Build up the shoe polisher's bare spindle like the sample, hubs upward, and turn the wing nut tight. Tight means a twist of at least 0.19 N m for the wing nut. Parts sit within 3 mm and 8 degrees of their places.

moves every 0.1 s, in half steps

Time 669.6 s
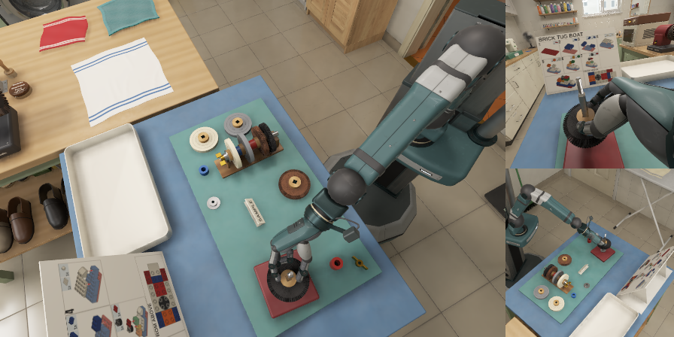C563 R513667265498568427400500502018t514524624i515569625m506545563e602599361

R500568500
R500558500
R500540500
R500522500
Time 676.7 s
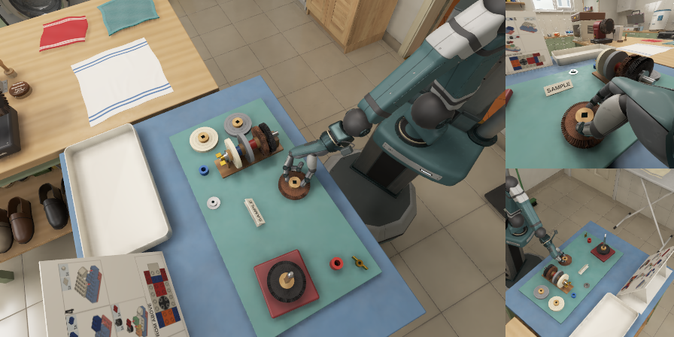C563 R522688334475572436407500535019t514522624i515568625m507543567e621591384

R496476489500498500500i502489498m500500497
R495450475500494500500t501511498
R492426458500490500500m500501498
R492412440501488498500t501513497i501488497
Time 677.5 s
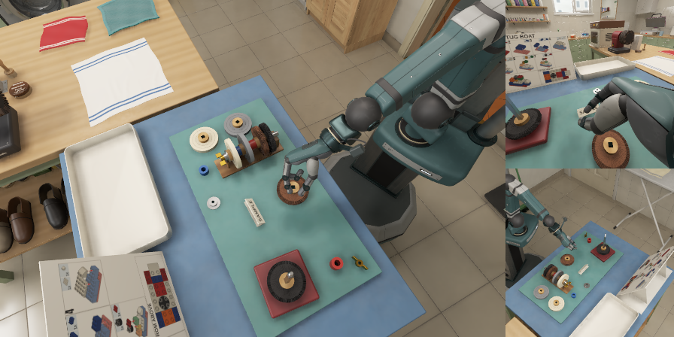C563 R519661315485574434403500522005t515531624i516559625m507543573e627590385

Rt500504501i500497501
Rt500506500i501495500
R500500500t500506500i501495500
Rt500497500i500500501
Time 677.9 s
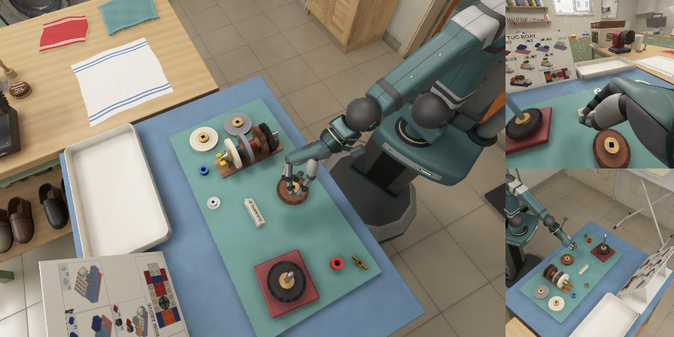C563 R519661315485574434402500522000t515537625i516555626m507543574e627590385

R500502504t500483500i499519500
R502508510500502500500t500471500i499525500
R504514518t500475499i499528498
R503520524500504500500t500484499
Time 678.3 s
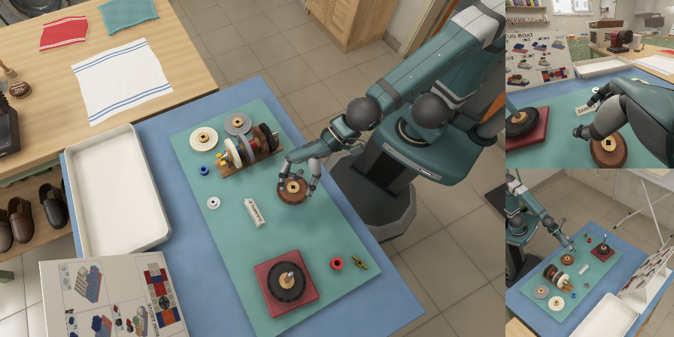C563 R520663317484574434403500524037t515510625i515582626m507543574e627590385

R505526530503504499500
R504526531503504499500i500503500
R505526534501506498500
R506526532500506500500
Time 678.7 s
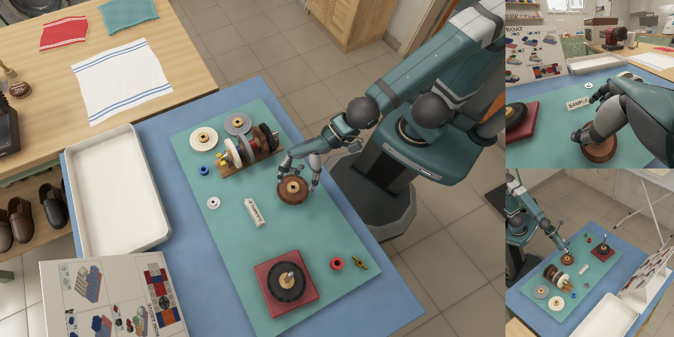C563 R521668323482574436404500527044t515506624i515587625m507543574e628590386

R504526531502506501500
R505526534503506499500
R505526534503506499500
R504526531502506501500
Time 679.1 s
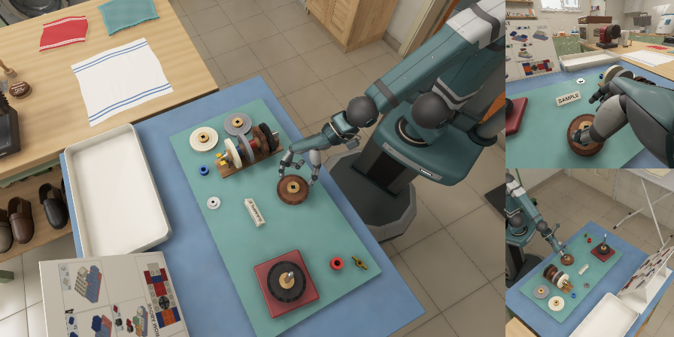C563 R522674330480575437405500531044t515506624i515587625m507543574e629590387

R504526531500506500500
R505524530501506498500
R503518524
R502512514502502501500
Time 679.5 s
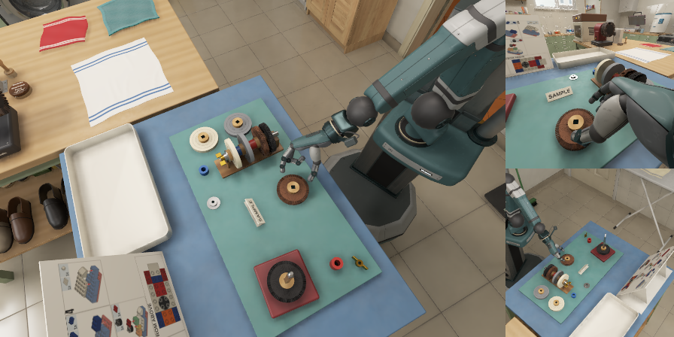C563 R523679336477575438406500535044t515506624i515587625m507543574e629590387

R500506509
hold
hold
hold
R498506495t500506500i500495500
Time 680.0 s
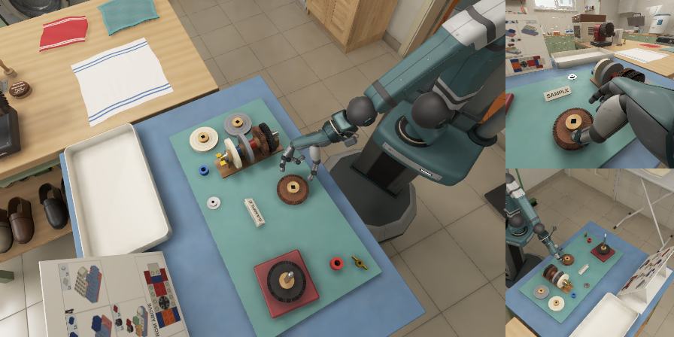C563 R523680337477575439406499535044t515506624i515587625m507543574e629590387

R496512489500498500500
R494522481500496500500t500506500i500495500
R492530476500496500500t500505500i500495500
R490530475500496500500i500495500
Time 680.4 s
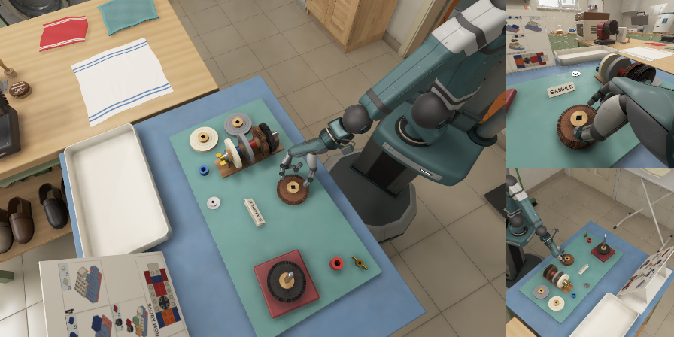C563 R521685333479575438405500532033t515513624i515580625m507543574e624591385

R493524478500496500500t500503500i500495500
R496516487t500503500i500495500
R497508492t500504500i500495500
Rt500504500i500495500
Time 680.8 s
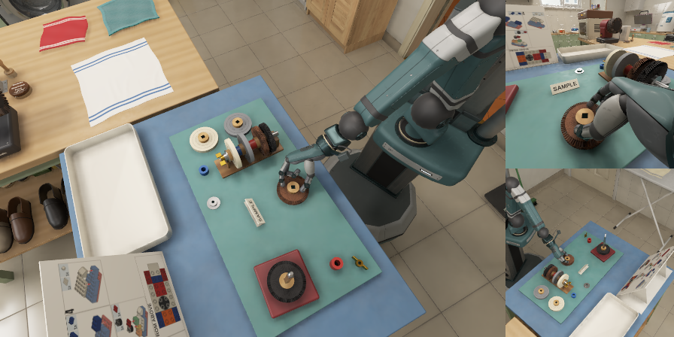C563 R520688330480575438405500531027t515517624i515574625m507543574e619591382

R501500498500500500500t500504500i500495500
Rt500504500i500495500
Rt500504500i500495500
Rt500504500i500495500
Rt500501500i500498500
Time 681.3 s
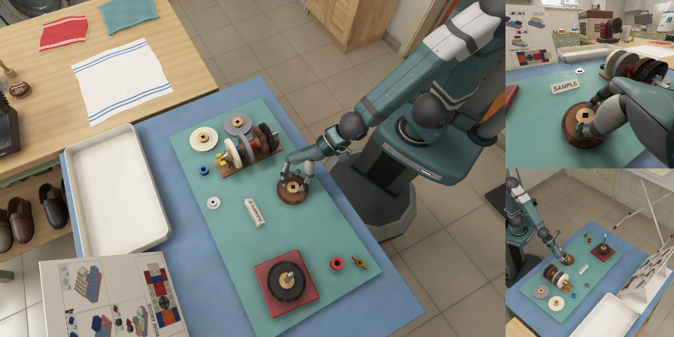C563 R520688330480575438405500531020t515521624i515569626m507543574e619591382

Rt500506499i501493498m500500499
Rt501512498i502487497m500500497
Rt501516497i502485496
Rm500500497
R500498500t501517496i502484495m500500497
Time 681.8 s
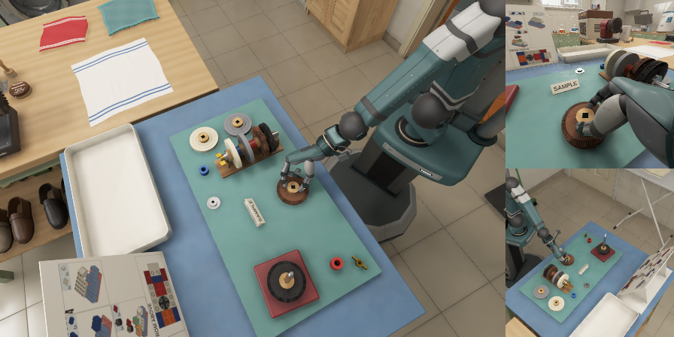C563 R520688330480575438405500531018t515522624i515567625m507544571e619591382

R499490497m500500497
R498474490500498500500m500500497
R497450476500496500500
R495430462500492500500m500500497
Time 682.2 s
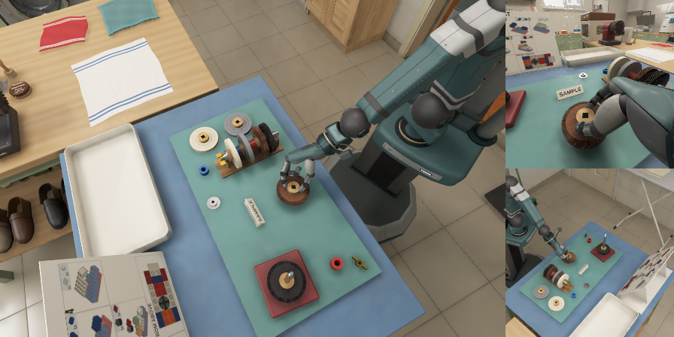C563 R520680327481575437404500528018t515522624i515567625m507544567e622591383

R493416447500490500500
R491408433500488500500m500500497
R490406423500486500500
R490410419500486500500
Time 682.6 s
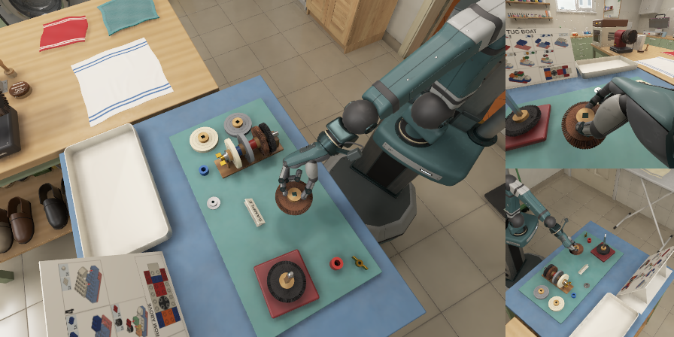C563 R518661312487576436402500519018t515522624i515567625m507544564e625590384

R490414414500486500500m500501498
R489418411500486500500
R489424407497486501500
R488428404497486501500
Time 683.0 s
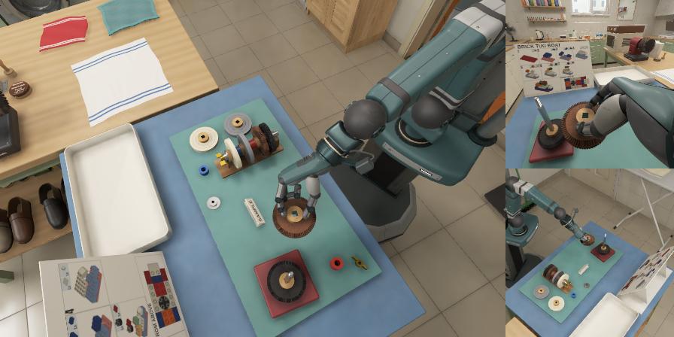C563 R516646296493576435401500510019t515522624i515567625m507545563e619591379

R488436400500486500500
R487446397500486500500
R490468401497488501500
R491486412497490501500
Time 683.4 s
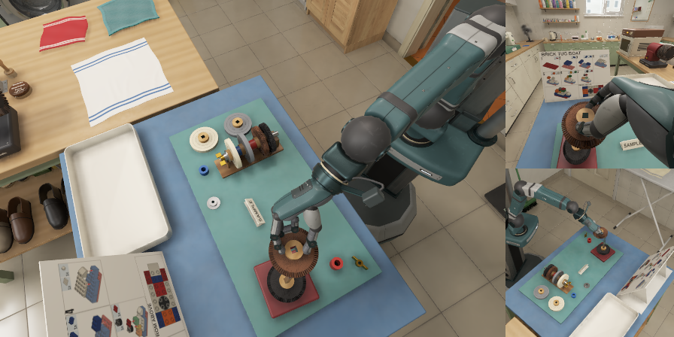C563 R513634272501576435400500499019t515522624i515567625m507545562e609595369

R493500438497494501500
R497506462497496501500
R499504484
hold
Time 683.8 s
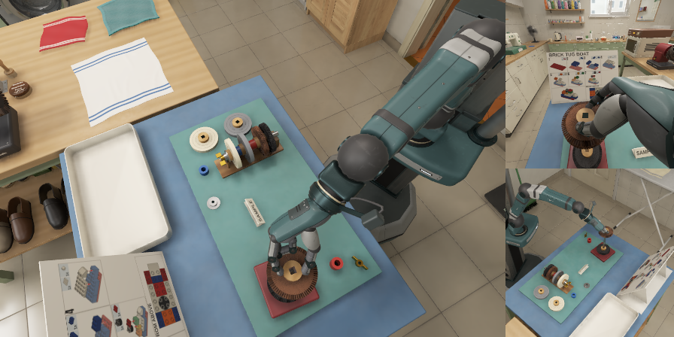C563 R512635265502575434400500497019t515522624i515567625m507545562e605598363

hold
hold
hold
R501504498
R501508498
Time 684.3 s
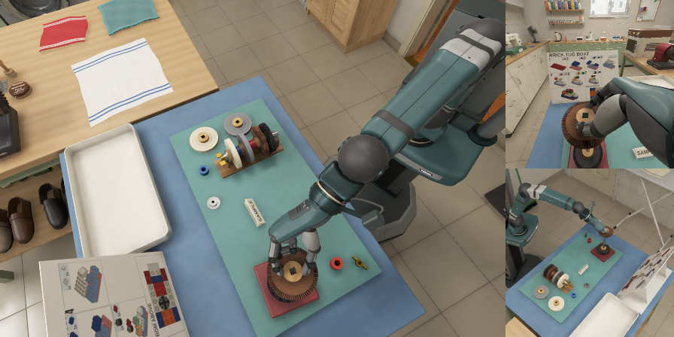C563 R512635265502575434400500497019t515522624i515567625m507545562e605598363

R500518500
R500526500
R500528500
R500530500
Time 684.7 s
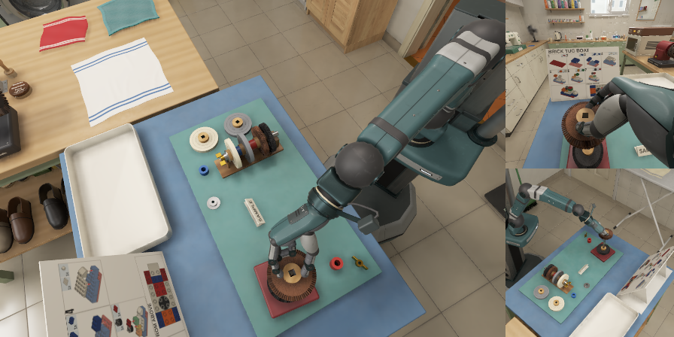C563 R512641265502575434400500497019t515522624i515567625m507545562e604598363

R500530500
R500532500
R500540500
R500550500
